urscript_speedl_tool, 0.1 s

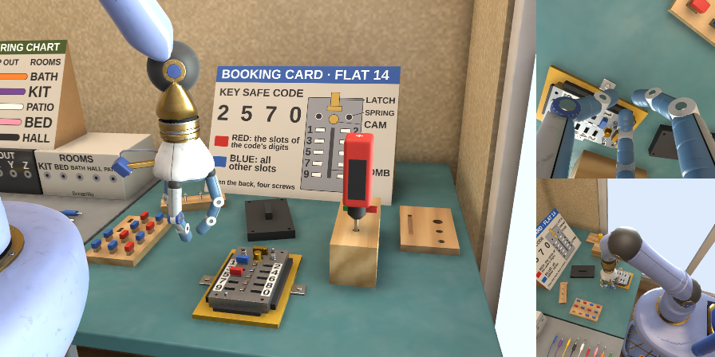R -138 352 710, 0 100 0, 23 0 97, 17, tips 0 -17 147, 14 8 146, -14 8 146. Base. Camera 1197, -1 36 93, 100 4 0

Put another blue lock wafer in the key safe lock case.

speedl(in_tool([0.173, 0.095, -0.014, -0.03, 0.00, -1.04]), a=5)
rq_move(224)
set_thumb([0.000, 0.000, 0.000])
set_index([0.000, 0.000, 0.000])
set_middle([0.000, 0.000, 0.000])
set_base([0.000, 0.000, 0.00])
